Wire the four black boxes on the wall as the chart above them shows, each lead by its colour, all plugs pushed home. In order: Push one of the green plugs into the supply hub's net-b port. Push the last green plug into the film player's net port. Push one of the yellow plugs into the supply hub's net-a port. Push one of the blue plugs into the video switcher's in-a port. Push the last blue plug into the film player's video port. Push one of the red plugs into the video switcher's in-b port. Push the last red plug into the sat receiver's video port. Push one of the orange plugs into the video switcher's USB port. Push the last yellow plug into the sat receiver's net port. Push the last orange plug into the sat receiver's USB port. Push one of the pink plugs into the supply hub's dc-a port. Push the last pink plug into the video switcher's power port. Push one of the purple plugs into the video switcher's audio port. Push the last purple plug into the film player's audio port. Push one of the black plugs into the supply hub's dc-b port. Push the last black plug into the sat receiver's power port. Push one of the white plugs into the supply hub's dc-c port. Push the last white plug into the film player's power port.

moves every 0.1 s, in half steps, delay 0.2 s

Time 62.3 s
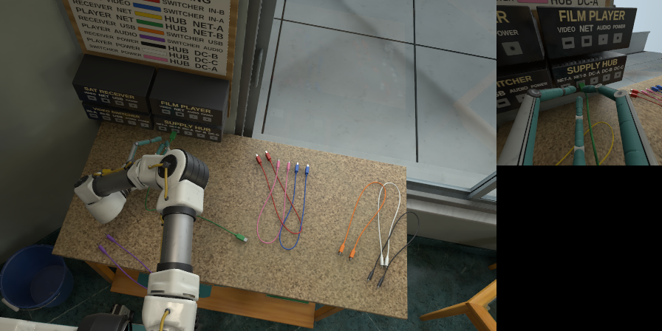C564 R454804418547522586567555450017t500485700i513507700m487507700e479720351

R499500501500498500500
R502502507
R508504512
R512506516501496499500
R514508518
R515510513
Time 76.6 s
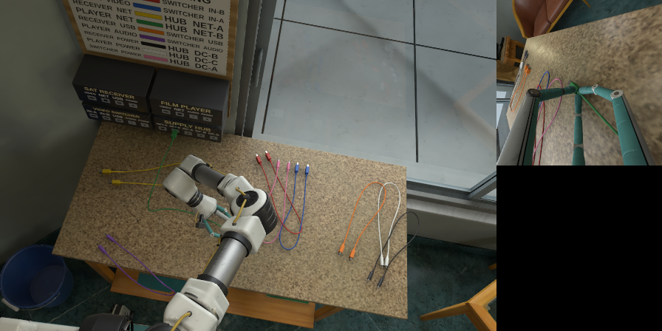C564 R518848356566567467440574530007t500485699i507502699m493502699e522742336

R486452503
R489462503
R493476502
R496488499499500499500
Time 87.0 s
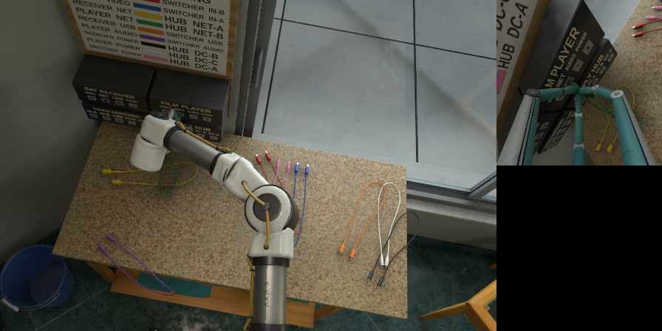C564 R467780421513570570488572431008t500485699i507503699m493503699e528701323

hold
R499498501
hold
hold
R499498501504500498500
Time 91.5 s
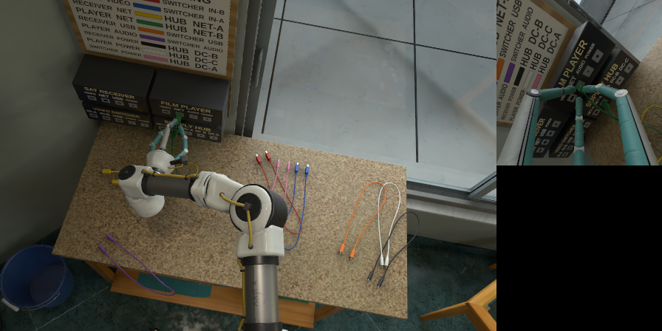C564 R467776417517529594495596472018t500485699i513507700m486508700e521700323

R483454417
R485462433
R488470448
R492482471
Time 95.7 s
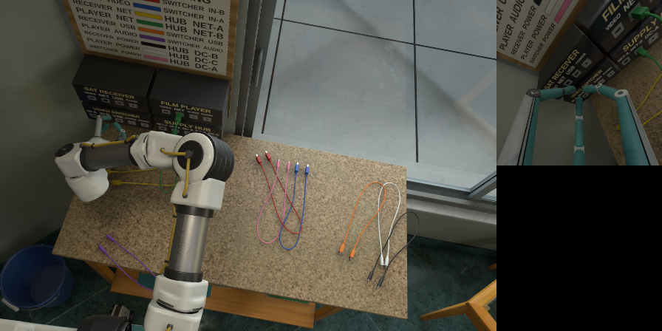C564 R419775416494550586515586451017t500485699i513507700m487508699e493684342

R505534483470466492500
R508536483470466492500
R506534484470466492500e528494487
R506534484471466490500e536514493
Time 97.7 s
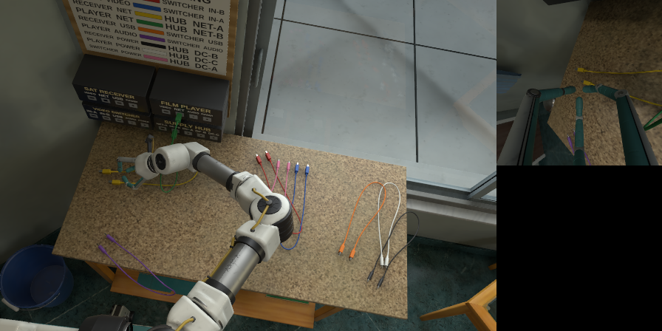C564 R424823398438576518572565475017t500485699i513507700m487508699e533738330

R500546494503492506500
R497524497
hold
R497500497503500500500
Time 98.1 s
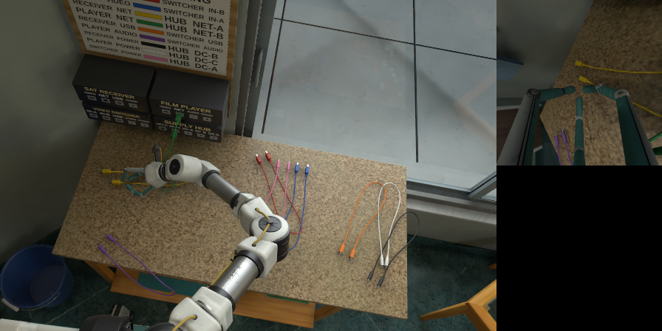C564 R425834396430570514568572485017t500485699i513507700m487508699e533754324

R497498497
hold
hold
hold
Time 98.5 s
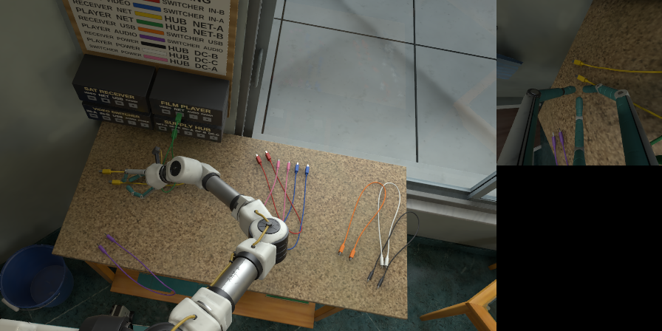C564 R424836396430569515568572486017t500485699i513507700m487508699e532755323

hold
hold
R496498499
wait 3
R493504502
R486510506
R477520514500502500500
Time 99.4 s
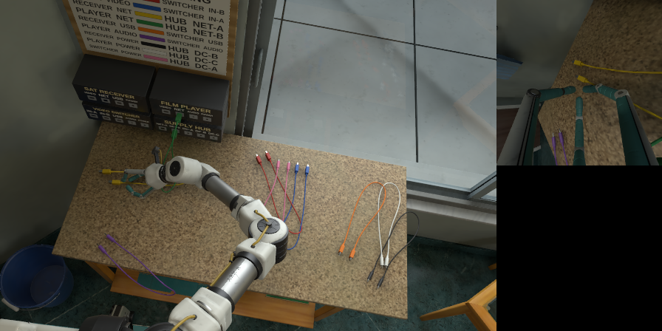C564 R424836396430569515568572486017t500485699i513507700m487508699e532755323

R468528520
R466534523499504499500
R466534523
R471532517
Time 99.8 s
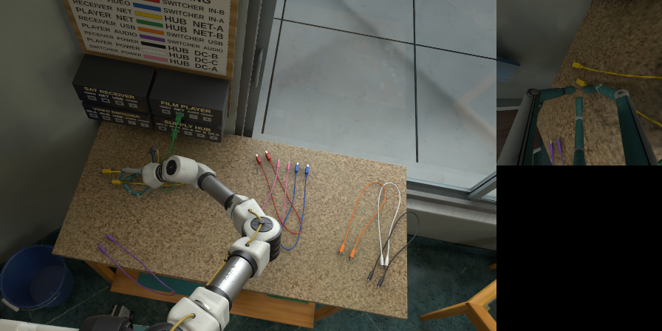C564 R420840399429569515568572486017t500485699i513507700m487508699e528758325

R479530511
R486526503
R489522501
R493518499
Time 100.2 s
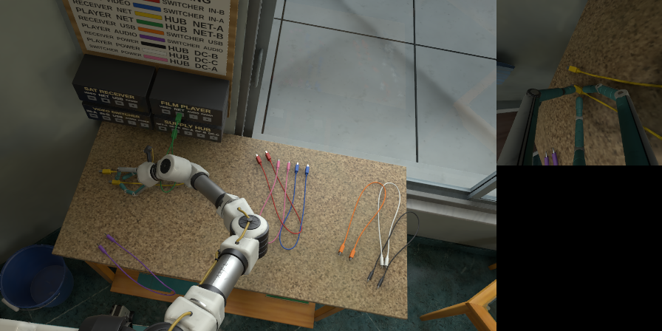C564 R416846402430570515568572484017t500485699i513507700m487508699e521762327

R494512500
hold
hold
hold
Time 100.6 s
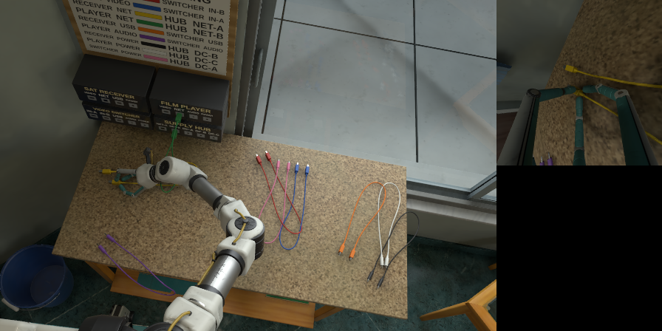C564 R415849402430570515568572485017t500485699i513507700m487508699e519765327

Ri492496500m508496500
Rm509495500
Rm507496500
Ri495498499m505497499
Ri493498498m507497498
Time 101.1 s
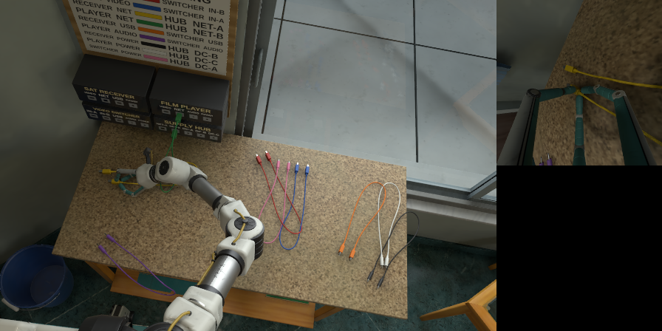C564 R415850402430570515568572484010t500485699i509505700m492505700e518765327

Ri490497497m509497497
Ri488498496m511497496
Ri486498495m513497495
Ri485499494m515498494
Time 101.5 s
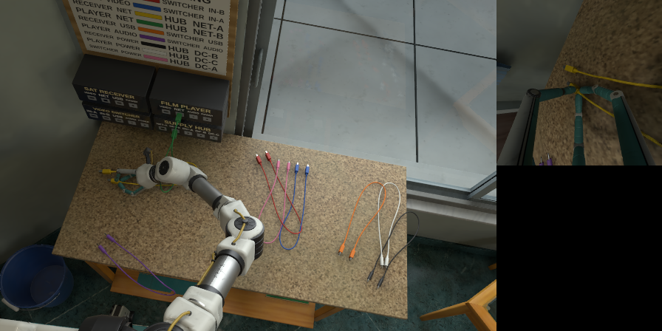C564 R415850402430570515568572484008t500485699i508503700m492503700e518765327

hold
hold
R500494497
R500488497
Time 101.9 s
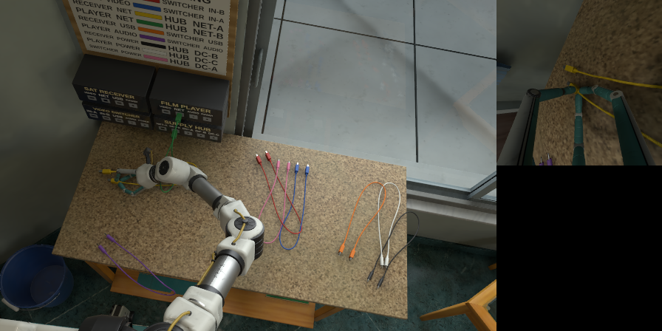C564 R415850402430570515568572484007t500485699i507503700m493503700e518765327

R503476497e513482504
R504464498
R510452498
R511448497
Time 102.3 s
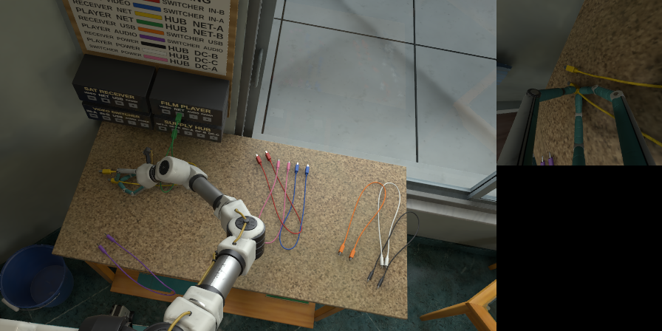C564 R415848402430570516568572484007t500485699i507503700m493503700e519764327

R510452498
R507464498
R504478498
hold
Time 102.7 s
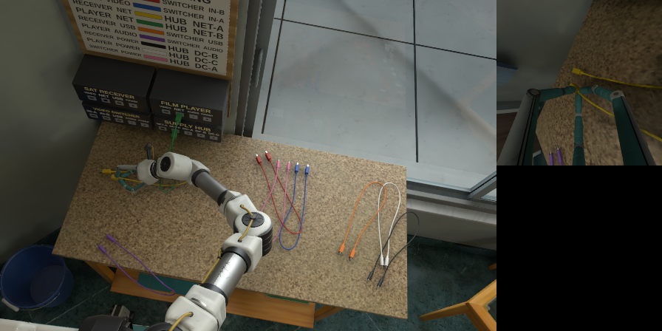C564 R417840402430570516568572484007t500485699i507503700m493503700e524758328

hold
hold
Ri498501500m502501500
Ri496501500m504501500
Ri494502499m506502499
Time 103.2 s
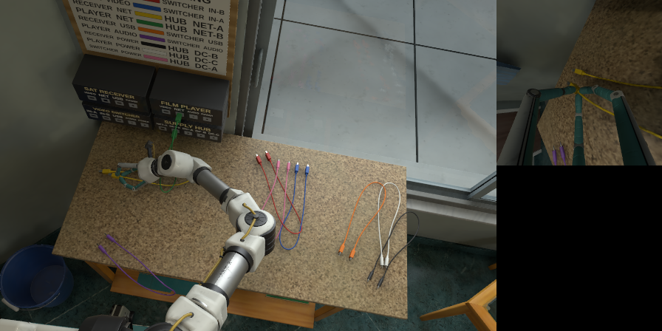C564 R418837402430570515568572484007t500485699i507503700m493503700e525756328

Ri491501498m508501498
Ri489499497m510499497
Ri487497495m512497495
hold
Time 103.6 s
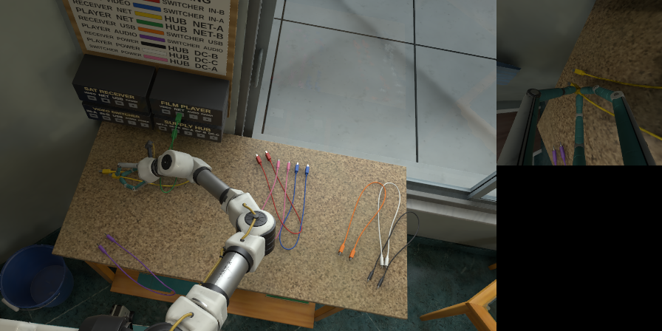C564 R418837402430570515568572484009t500485699i508505701m492505701e525756328

hold
hold
R487482496500500503500
R474464496502500507500
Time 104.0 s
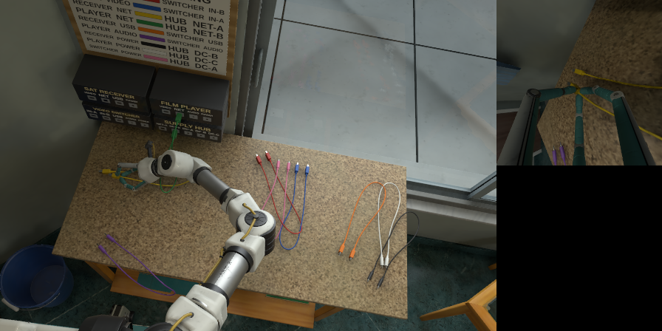C564 R418837402430570515568572484008t500485699i507504700m492504700e525756328

R457436496503500511500
R445416496505500513500
R433400493505500515500
R429394492505500518500
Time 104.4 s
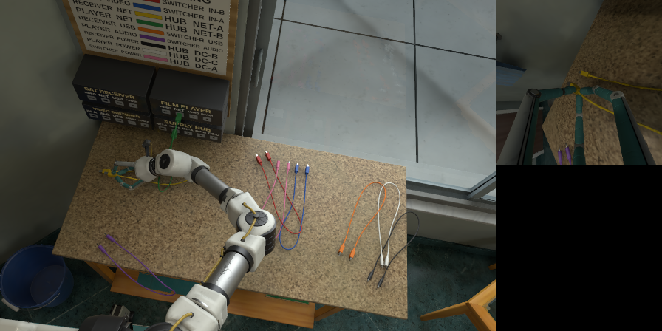C564 R414832402428567516565574485008t500485699i507504700m492504700e525755328

R436390490504500520500e503480506
R447384487505500521500e513476501
R464380480505500521500e522478493
R478376477505500521500
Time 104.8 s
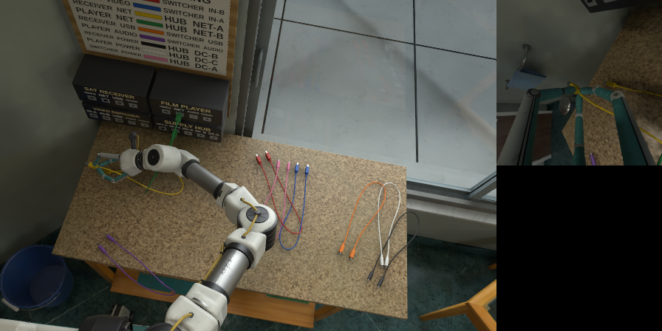C564 R403814401421559518558581487008t500485699i507504700m492504700e525751330

R486374474504500522500
R490372472505498524500
R493372472505498524500
R493372472507500522500
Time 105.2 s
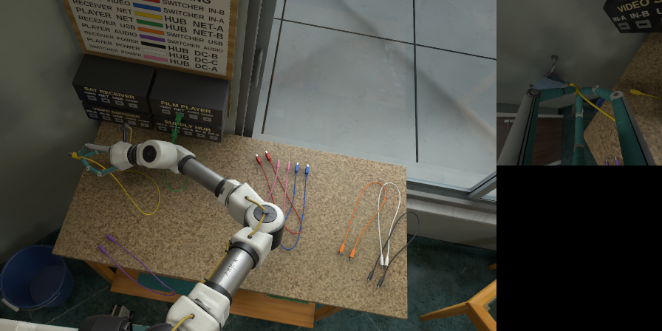C564 R397792398415548520547588489008t500485699i507504700m492504700e529746329

R492372473507500522500
R492372473507500522500
R492376473504498522500e521490486
R493380472504500522500
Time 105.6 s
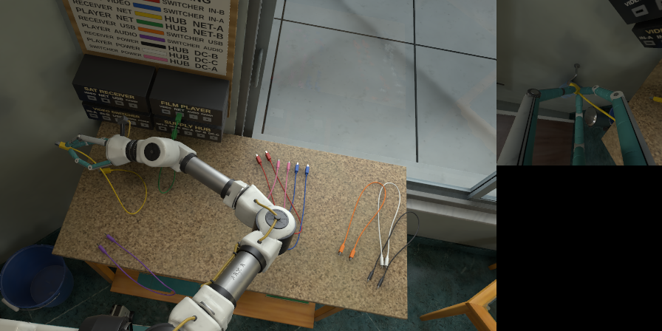C564 R396769393409535521534594492008t500485699i507504700m492504700e535744326

R493386475505500521500
R493390475507500520500
R495394476507500520500
R495400476508500518500
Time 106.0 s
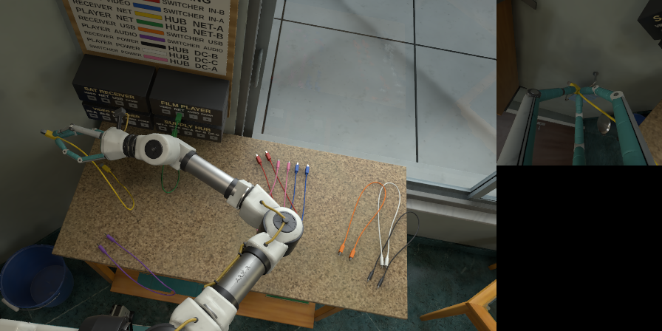C564 R395747389405523522522597495008t500485699i507504700m492504700e538741325

R496414478512504516500
R495430479519510512500
R492448473524514509500
R490454464530516508500
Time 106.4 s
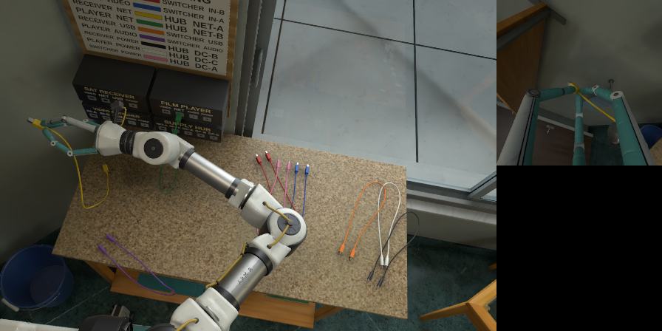C564 R395728385403511523511599499008t500485699i507504700m492504700e539740324

R485454448534512510500
R483444433537508512500
R478436423536506514500
R478434418536504514500
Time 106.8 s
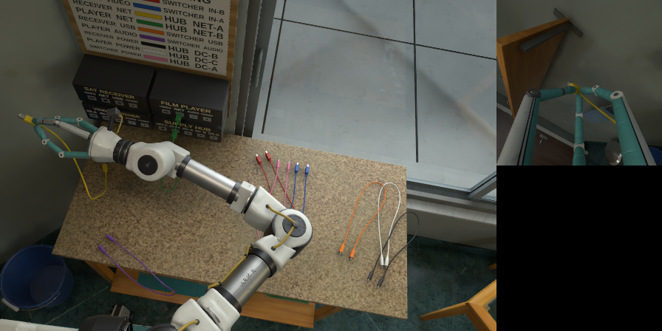C564 R394719381405501533506599515008t500485699i507504700m492504700e542737322

R476432416536504517500
R476434416535504518500
R481438423533508517500
R488446433533510511500
